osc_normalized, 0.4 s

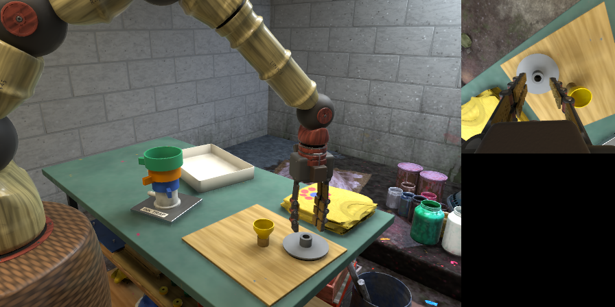R 515 -439 86, 0 0 -100, -70 72 0, 49. Camera -223 -665 539, 81 48 -34, 51 -86 -1

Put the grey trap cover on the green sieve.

[0.005, -0.004, -0.073, 0.000, 0.000, 0.000, 0.26]
